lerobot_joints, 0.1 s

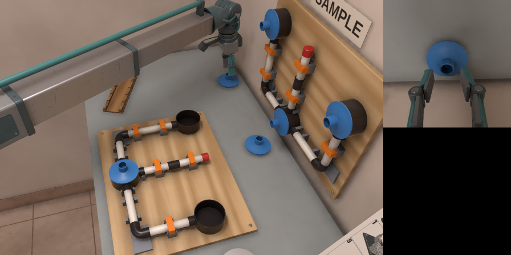R joints -29 87 273 273 -4 -81 29, 957 489 916, 12 0 -99, 0 100 0, 42. Torso joints 696. Base. Camera 525 -455 1662, 20 66 -72, 96 -28 1
{"j1.pos": -29.1, "j2.pos": 87.5, "j3.pos": 273.3, "j4.pos": 273.3, "j5.pos": -3.7, "j6.pos": -81.4, "j7.pos": 29.4, "grip.pos": 44, "t1.pos": 696.4, "forward.pos": 0.0, "left.pos": 0.0, "turn_left.pos": 0.0}

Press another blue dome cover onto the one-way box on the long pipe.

{"j1.pos": -29.1, "j2.pos": 87.1, "j3.pos": 273.3, "j4.pos": 273.3, "j5.pos": -3.6, "j6.pos": -81.0, "j7.pos": 29.4, "grip.pos": 44, "t1.pos": 696.4, "forward.pos": 0.0, "left.pos": 0.0, "turn_left.pos": 0.0}
